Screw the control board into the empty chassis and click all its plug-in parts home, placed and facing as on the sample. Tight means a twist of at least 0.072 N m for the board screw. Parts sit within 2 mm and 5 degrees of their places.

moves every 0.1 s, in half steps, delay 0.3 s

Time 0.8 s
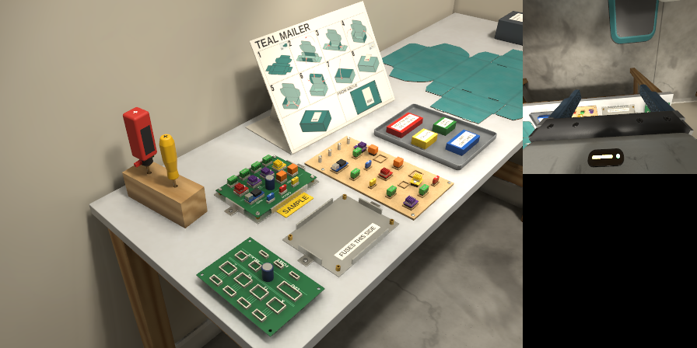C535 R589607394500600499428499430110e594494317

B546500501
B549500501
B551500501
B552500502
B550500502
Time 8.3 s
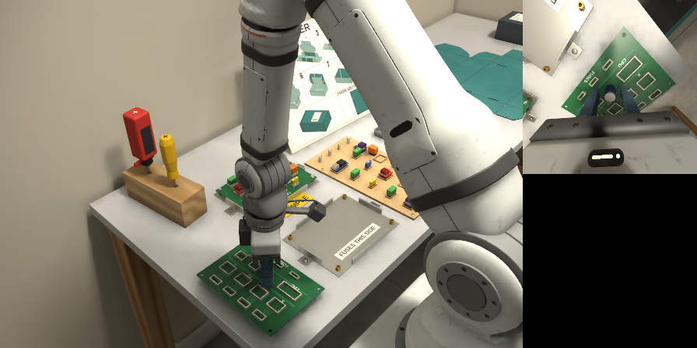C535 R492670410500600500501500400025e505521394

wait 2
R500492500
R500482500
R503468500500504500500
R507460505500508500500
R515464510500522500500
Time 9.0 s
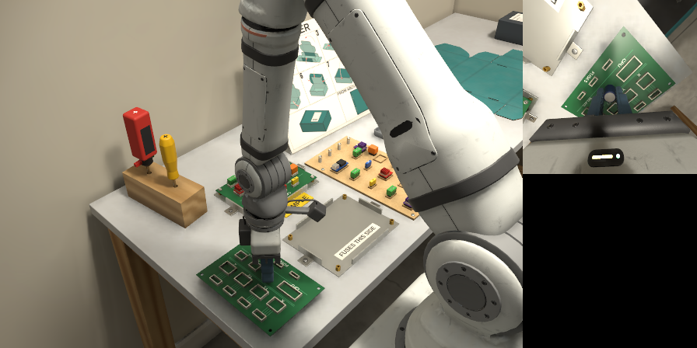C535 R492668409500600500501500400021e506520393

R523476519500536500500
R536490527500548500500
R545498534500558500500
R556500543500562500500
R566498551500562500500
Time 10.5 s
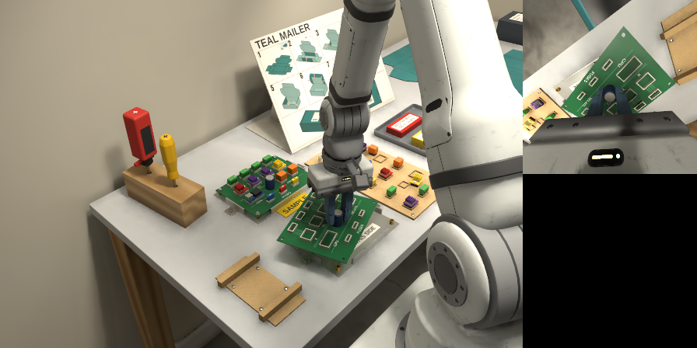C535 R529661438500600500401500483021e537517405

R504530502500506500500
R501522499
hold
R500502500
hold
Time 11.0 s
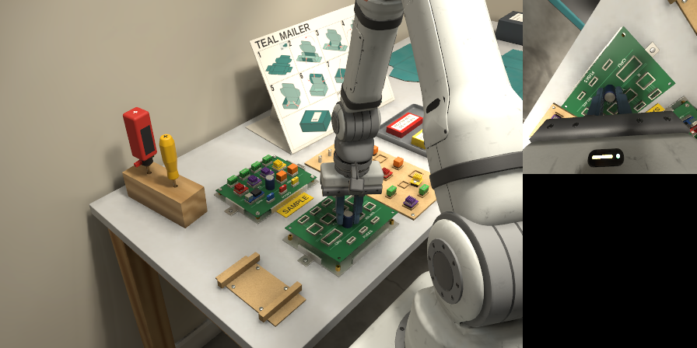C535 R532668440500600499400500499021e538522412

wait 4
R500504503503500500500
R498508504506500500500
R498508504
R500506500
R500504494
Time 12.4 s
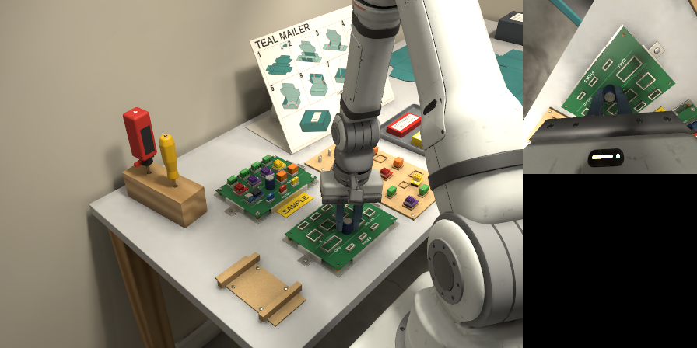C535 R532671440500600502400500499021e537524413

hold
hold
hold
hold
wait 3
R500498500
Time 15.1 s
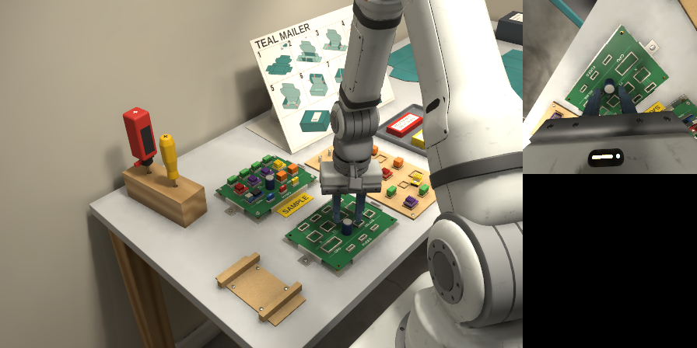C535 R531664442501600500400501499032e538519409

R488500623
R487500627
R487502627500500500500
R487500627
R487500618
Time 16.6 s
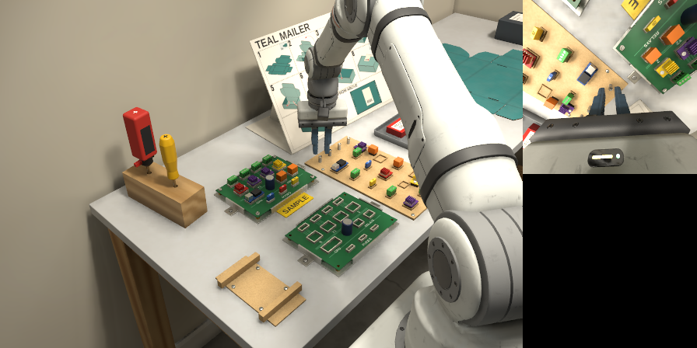C535 R525669507500600499400500499017e536555434

hold
hold
R499510499
R499518499
R497520500
R499514501
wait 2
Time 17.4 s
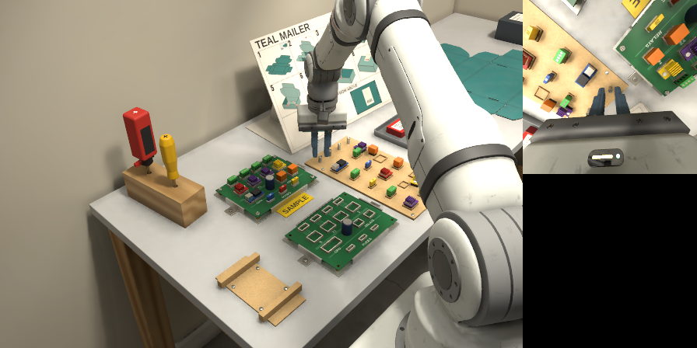C535 R524672507500600499400500499017e536557434

R501500499500500500483
hold
hold
hold
hold
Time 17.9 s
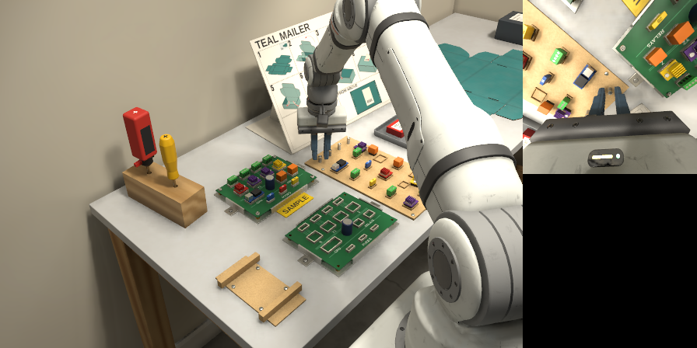C535 R524673506500600499400500499012e536557435

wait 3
R501488501
R501476499
R506456492
R512442478
R523458460500504500500
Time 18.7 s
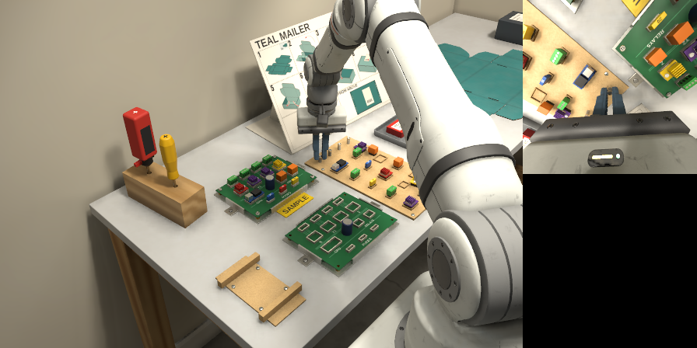C535 R524672507500600499400500499008e536556434

R535476440499506501500
R547488415499508501500
R558496397500510500500
R561498389500512500500
R562498388497512500500
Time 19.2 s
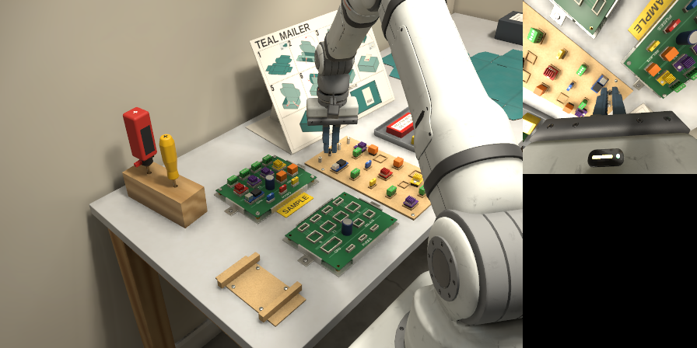C535 R533662491500600500400500504008e541540427

R564500386497512500500
R562502391499512499500
R555502400499510499500
R547508415500508500500
R535524438500506500500
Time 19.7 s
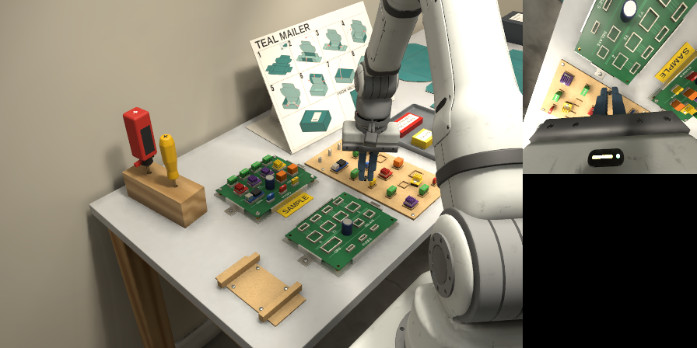C535 R548662464500600500401500514008e550525416

R523538460
R512538481
R503528494
hold
R500504500
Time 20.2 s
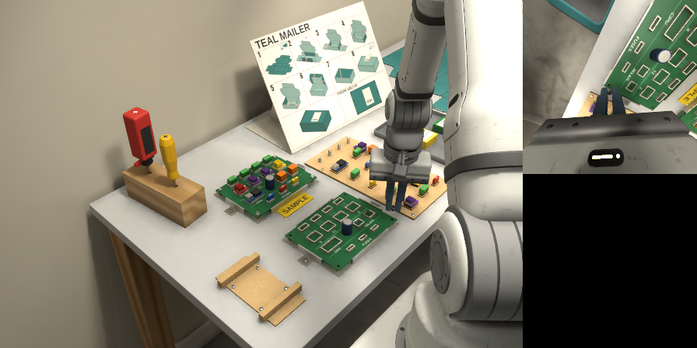C535 R557669449500600500402500518008e555524415

R500500500
hold
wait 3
R499502499
R497504500
R500508500
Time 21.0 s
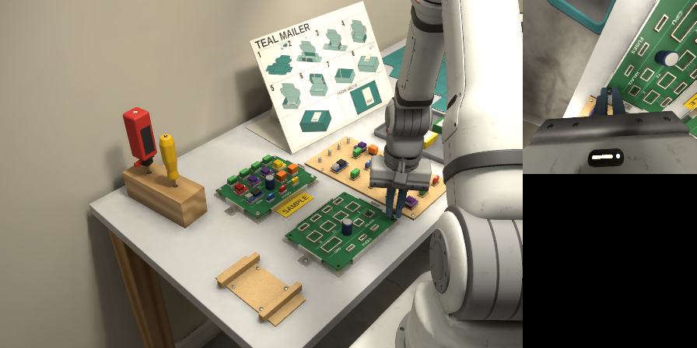C535 R557671449500600500402500518008e555525416

R500510500
R500508500
R500506500
R500506500
hold
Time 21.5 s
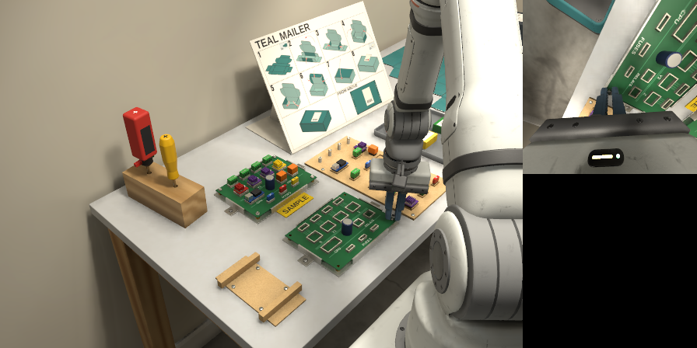C535 R556673449500600500402500518008e555527418

hold
R500500500
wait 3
R500500500500500500510
R500500500500500500507
hold
hold
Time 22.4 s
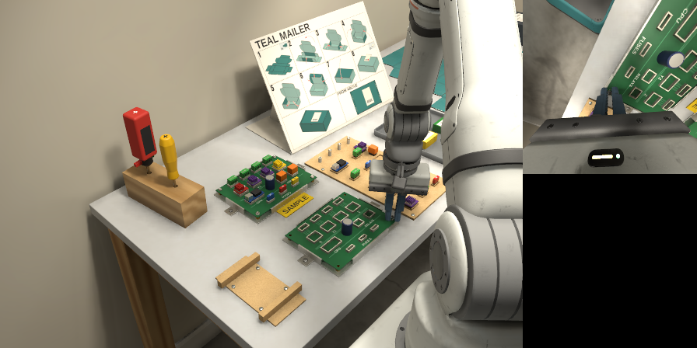C535 R557673449500600500402500518008e555527418

hold
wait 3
R500490500
R500478500
R497462506
R492450515500500500503
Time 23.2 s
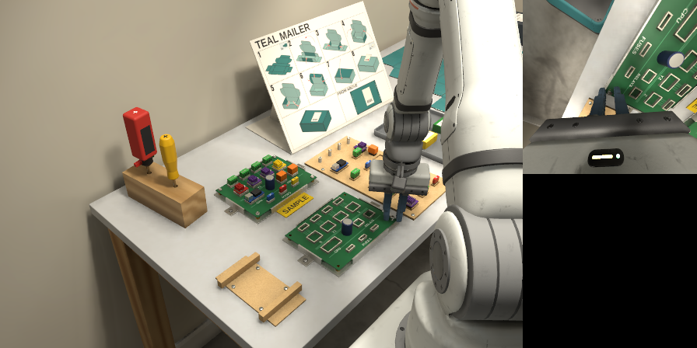C535 R557673449500600500402500518015e555527418

R484458539500498500500
R477474560499496501500
R467490588499494501500
R458496607500490500500
R452500618500488500500
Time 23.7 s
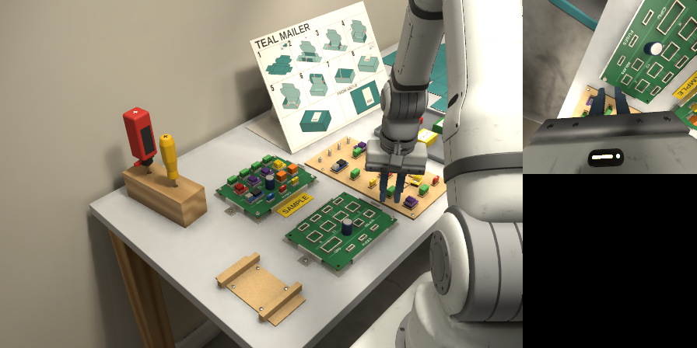C535 R553663456500600499401500517018e553522413

R452502621500488500500
R453502623500488500500
R454500621501488499500
R456500614503490500500
R459504600501490501500
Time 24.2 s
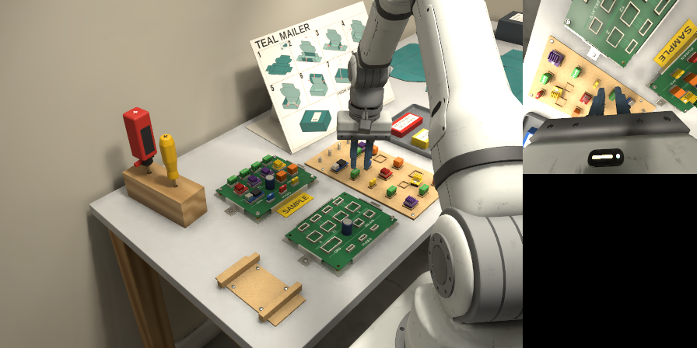C535 R541662487500600498400500506018e546537425

R469514578
R478526556501496501500
R489530532
R495524513
R500512503
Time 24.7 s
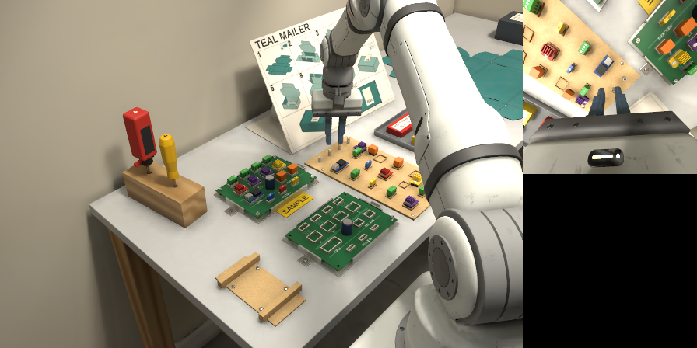C535 R531666512499600498400499499018e541556435

hold
hold
R501500499
hold
hold
R500500500
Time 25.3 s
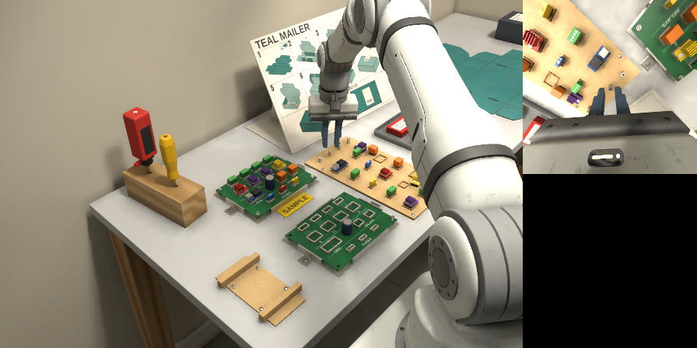C535 R531669513499600499400499499018e541560436

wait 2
R499510501
R499520501
R499520501
R500512500
R500506500
hold
R500500500
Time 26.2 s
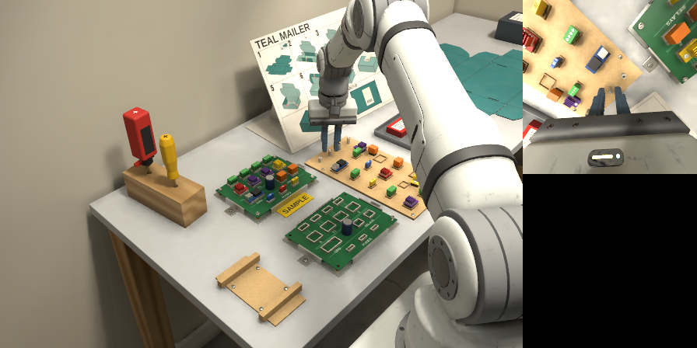C535 R531672513499600499400499499018e540563437

R500498500500500500482
hold
hold
hold
hold
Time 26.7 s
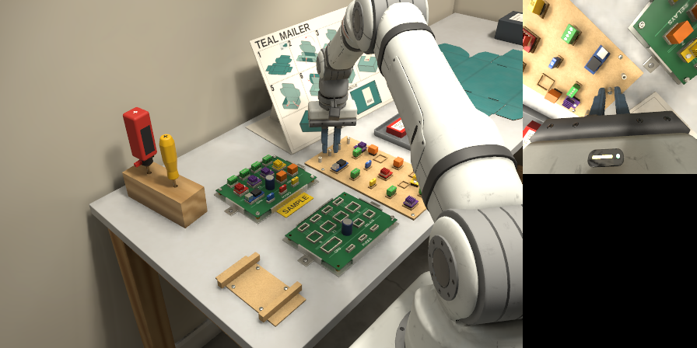C535 R531673513499600499400499499009e540563437

hold
R500490500
R500478497
R500460489
R499450476500498500500
R496458452
R494474426499496499500
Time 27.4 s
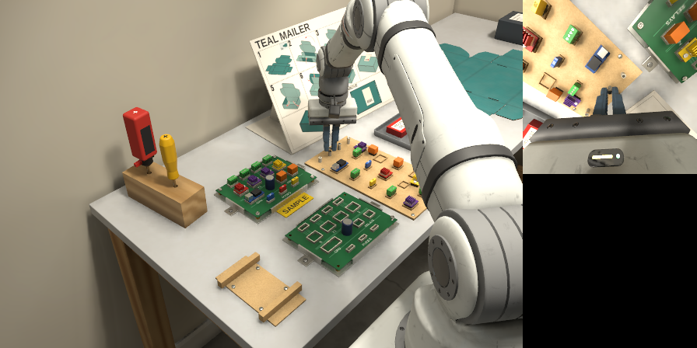C535 R531668513499600499400499499008e540559436

R492488401499494499500
R493494381500494500500
R493498372500494500500
R492498368500492500500
R492500368497490500500
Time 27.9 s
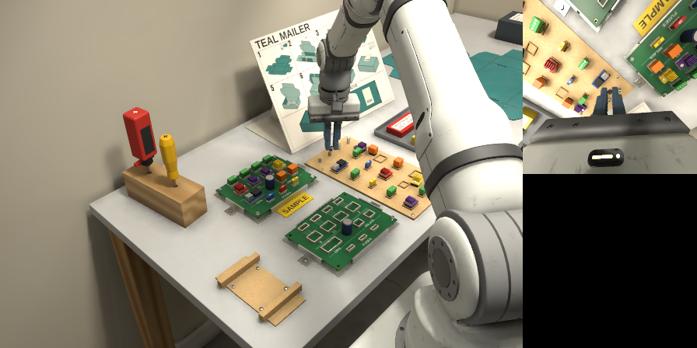C535 R530662494500600499400500495008e539539426

R492500368497490500500
R491500369497490500500
R491500369500490500500
R492500368500492500500
R492500371497492500500
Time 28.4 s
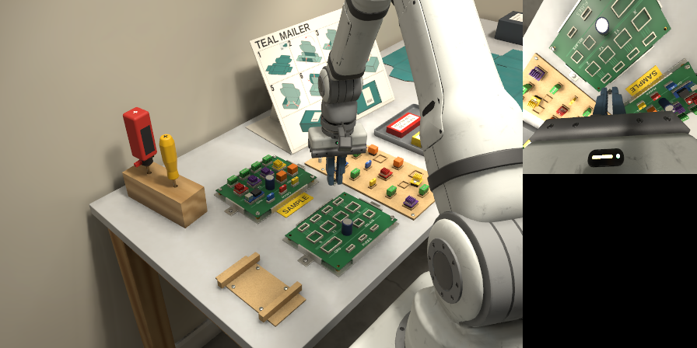C535 R527662456500600500401500486008e537522412

R493502384497494500500
R494508402500496500500
R496524428500496500500
R498538450
R499538476
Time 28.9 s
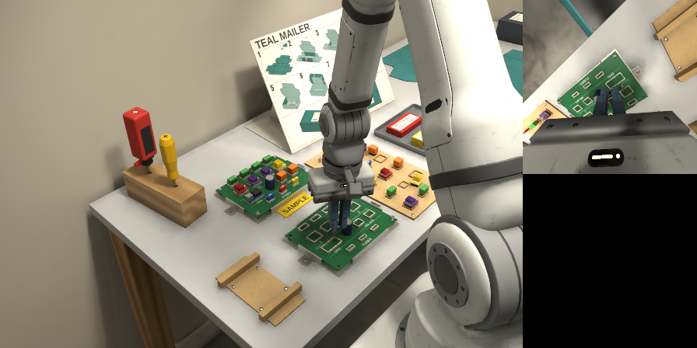C535 R525663424500600500402500480008e532514402

R499528493
R499514499
hold
hold
hold
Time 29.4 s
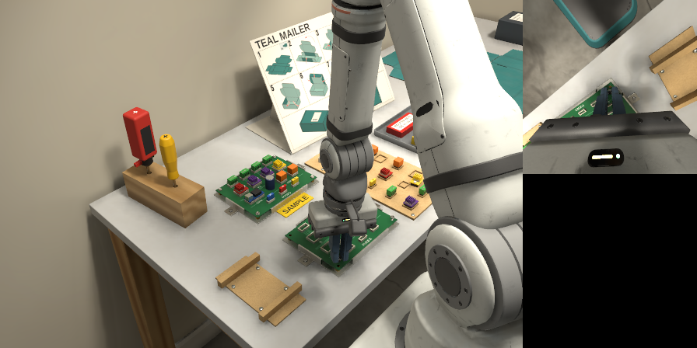C535 R525670417500600499402500479008e529520407

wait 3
R501502501
R501504501
R500506500
R500508500
R500510500
R500510500
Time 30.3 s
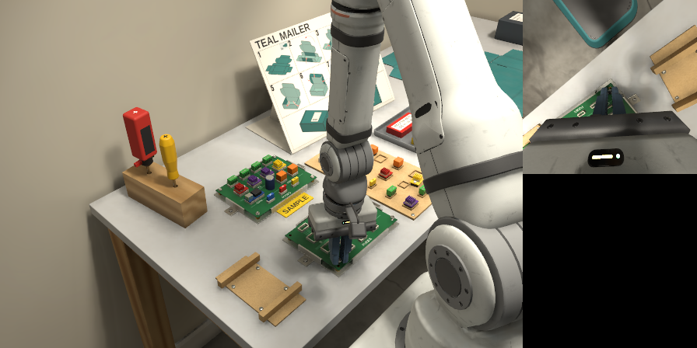C535 R525671417500600500402500479008e528520408

R500506500500500500500
hold
hold
R501500501500500500510
R501500501500500500507
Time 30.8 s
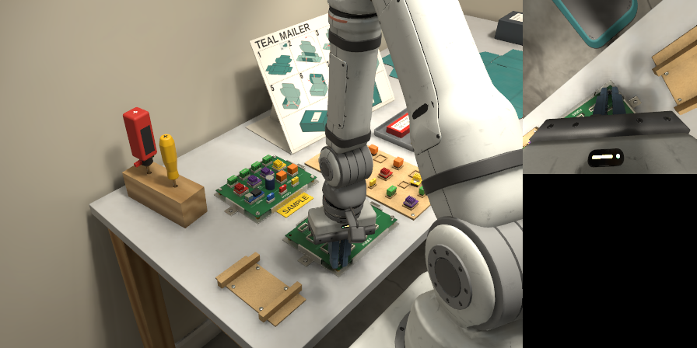C535 R525673417500600500402500479008e528522409

hold
R500500500
hold
hold
hold
hold
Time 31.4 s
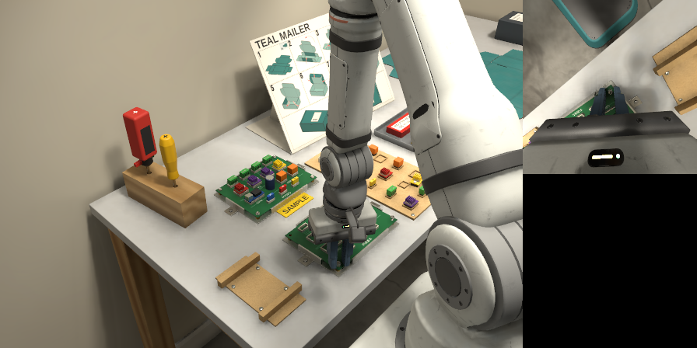C535 R525673417500600500402500479015e528522409

hold
R500488500
R501476501
R503458509
R502450520500502500503
R505460547
R510478573500502500500
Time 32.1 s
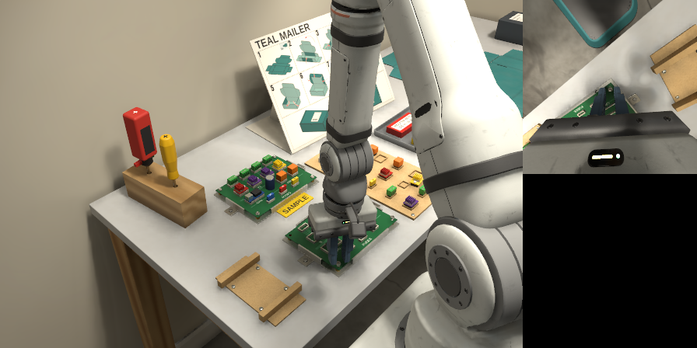C535 R525668418500600500402500479015e530518405

R513490602499504499500
R515498622500506500500
R516500632500508500500
R519502635500508500500
R519500635500508500500
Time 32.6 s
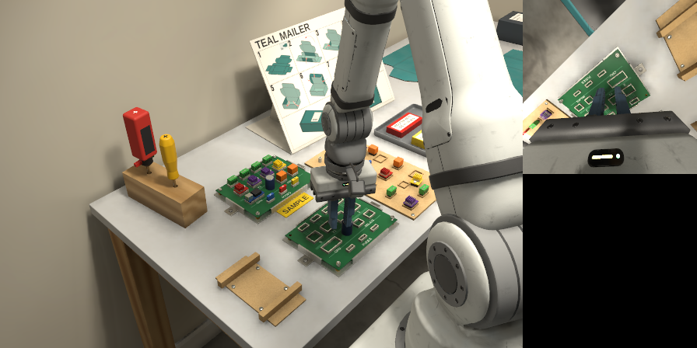C535 R528662440500600499402500482018e536518407

R518500634500510500500
R516500635503510500500
R517500637503510500500
R517500637501508499500
R516502635501508499500
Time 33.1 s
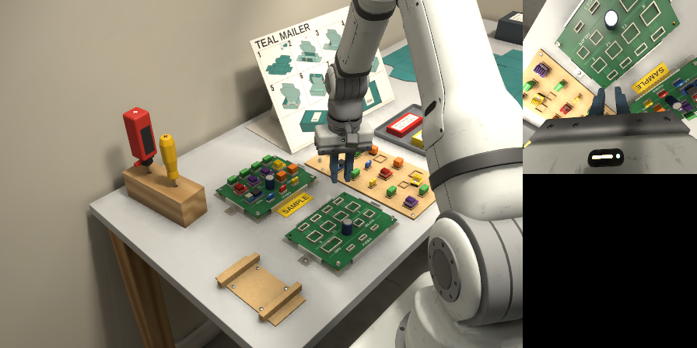C535 R533662480500600499400500491018e541531420

R515502628501506501500
R514502615501506501500
R512512592
R507524564
R503530535503502500500
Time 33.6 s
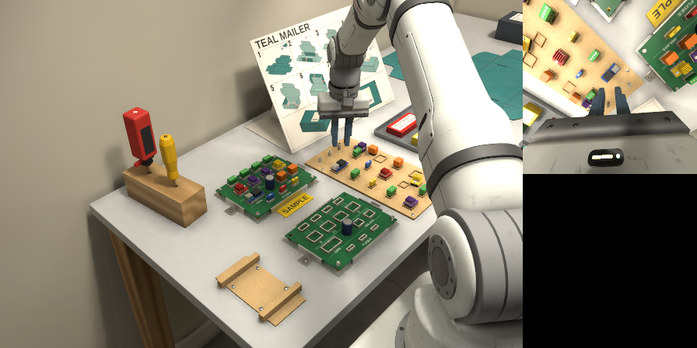C535 R537663513499600498400499498018e544554434

R501526516
R501514504
R500504500
hold
hold
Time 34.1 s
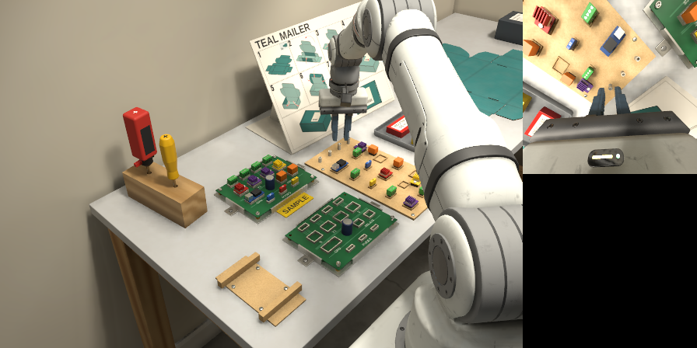C535 R538669520499600499400499499018e544567439

hold
R500500500
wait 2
R500510500
R497518500
R497520500
R499514501
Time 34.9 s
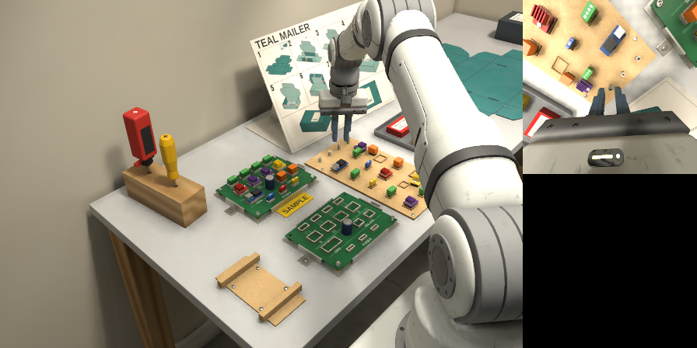C535 R538669520499600499400499499018e544567439

hold
hold
R500500500500500500482
hold
hold
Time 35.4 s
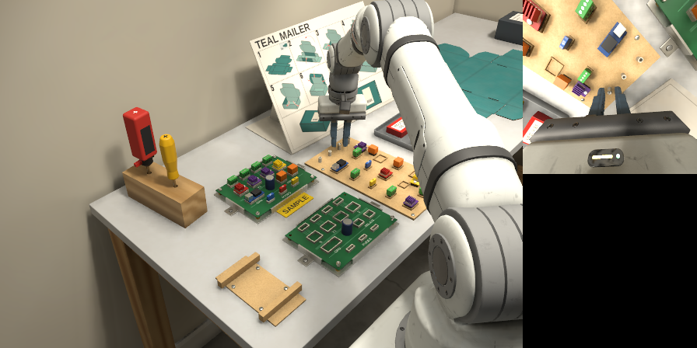C535 R537673520499600499400499499018e544570439

R501498499
hold
hold
hold
hold
R500490500
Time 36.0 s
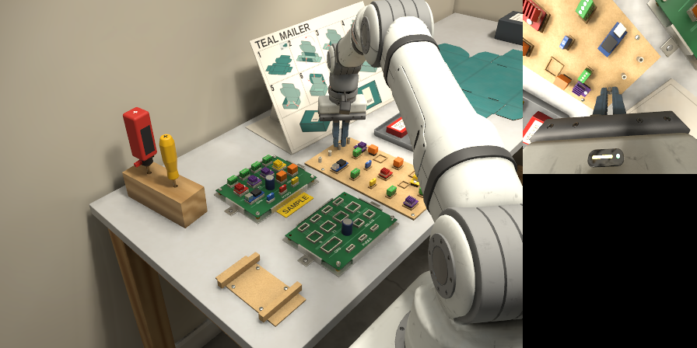C535 R538673520499600499400499499008e544570439

R500478497
R499456490
R499436479500498500500
R497450456500496500500
R495478436499496499500
R493488411499496499500
R493492389500494500500
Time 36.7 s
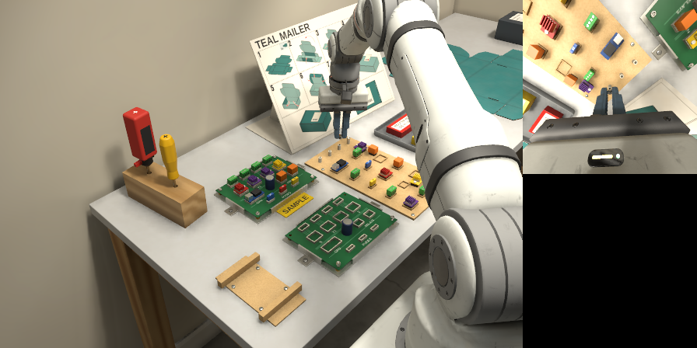C535 R537663514499600500400499497008e544558436

R495498380500492500500
R495502380497492500500
R496504389497494500500
R495510406499496501500
R497524435500496500500
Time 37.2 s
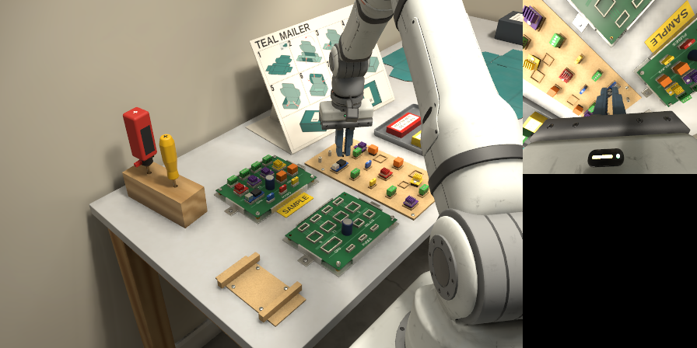C535 R536662487500600500400500492008e543536424

R497538459
R499538479
R500526492
R501512499
hold
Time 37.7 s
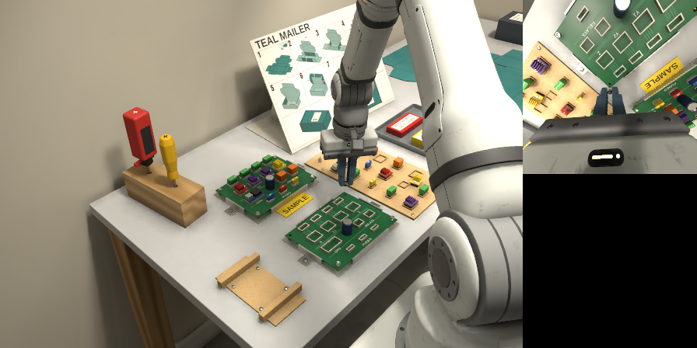C535 R535669471500600500401500489008e541532422

hold
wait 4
R499502501
R499504501
R500508500
R500510500
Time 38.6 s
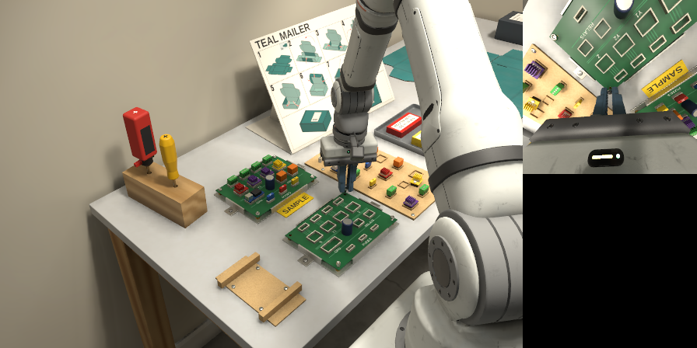C535 R535671471500600500401500489008e541534422

R500510500
R499508499
R499506499
hold
R500502500
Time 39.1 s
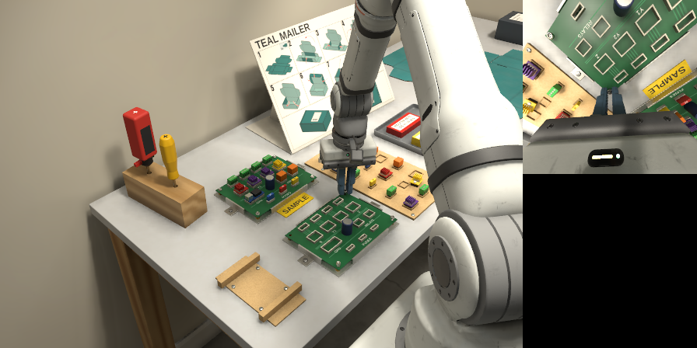C535 R535673471500600500401500489008e541535424

hold
hold
R500502500500500500510
R500502500500500500507
hold
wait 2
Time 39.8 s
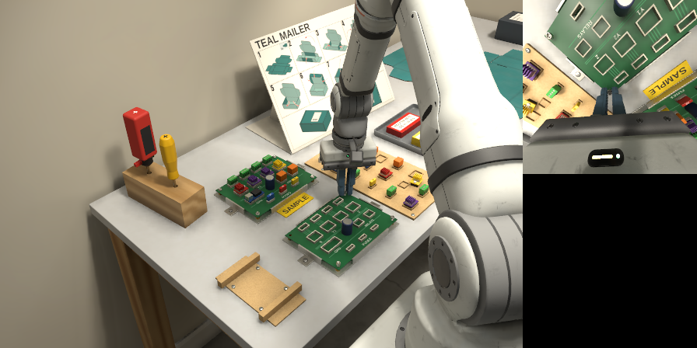C535 R535673471500600500401500489013e541536424

hold
R500488500
R500476500
R501460507
R504450519500500500503
R507456543500502500500
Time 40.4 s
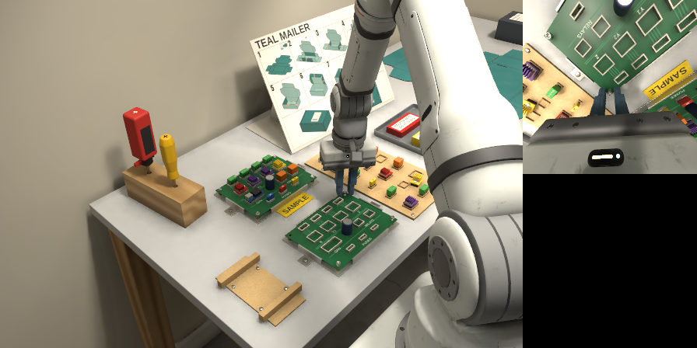C535 R535671471500600500401500489015e541534423

R513474567
R518490595499504501500
R520498615499506501500
R522500627500508500500
R522502630501508499500
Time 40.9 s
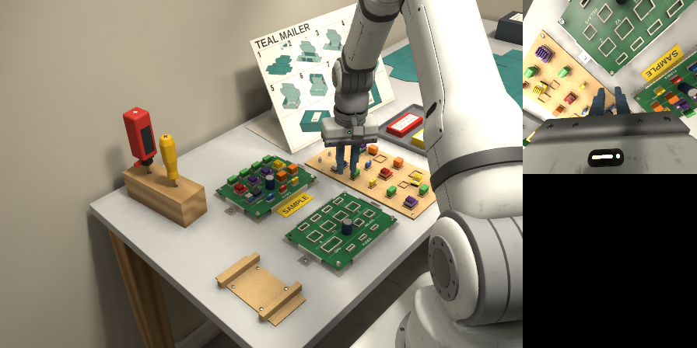C535 R537662482500600499400500490018e544535424

R521502622501506499500
R518504611500506500500
R515514587
R510526561503502500500
R506530533503502500500
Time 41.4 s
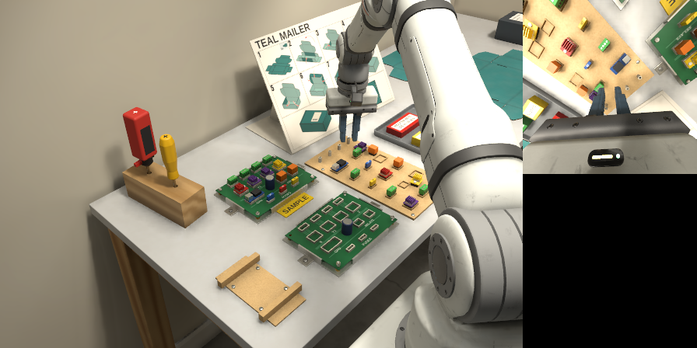C535 R542662515500600498400500496018e547561437

R501526513
R500514503
hold
hold
hold
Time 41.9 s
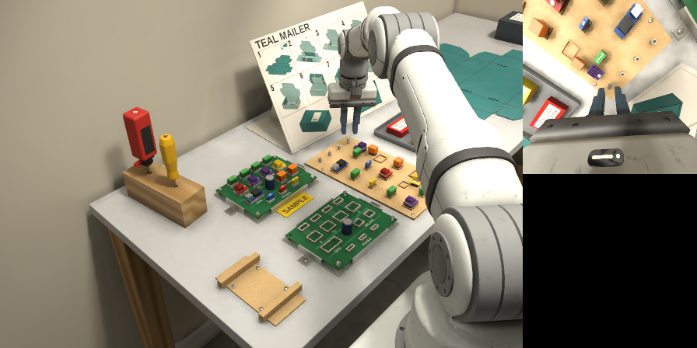C535 R544669527500600499400499498018e548576441

hold
R500500500
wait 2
R500510500
R501518499
R501520499
R501514501
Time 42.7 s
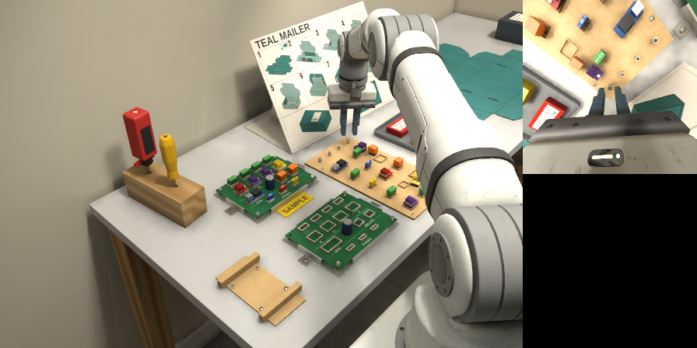C535 R544669527500600499400500498018e548577441

hold
hold
hold
R500500500500500500482
hold
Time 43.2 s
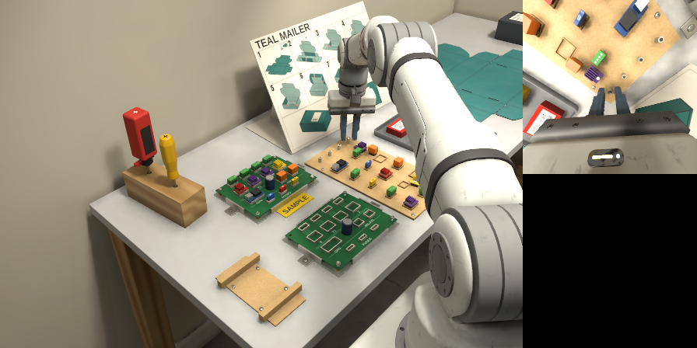C535 R544673527500600499400500498018e548579442

hold
hold
hold
hold
hold
hold
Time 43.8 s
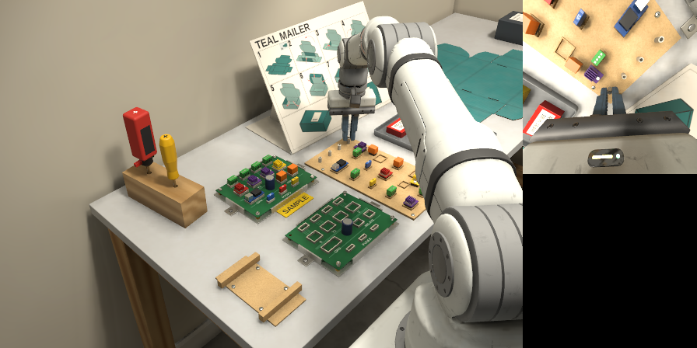C535 R544673527500600499400500498008e548580442

R501488499
R500476497
R496454490
R490434477500502500500
R479450454500504500500
R467480435500506500500
R457490409500510500500
R449494389500512500500
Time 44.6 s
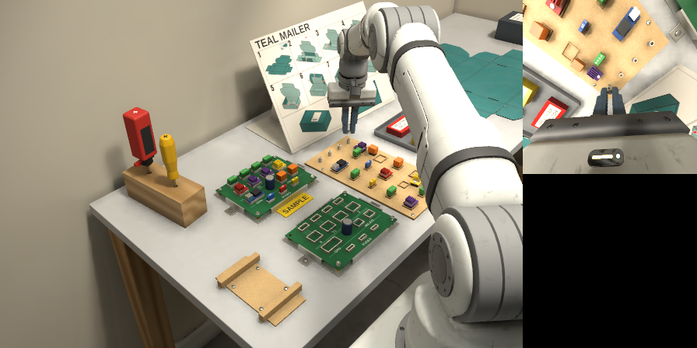C535 R543664524500600500400500500008e547566439

R445498382497514500500
R444500380497516500500
R444500380499520501500
R444500378499522501500
R445500379497520500500
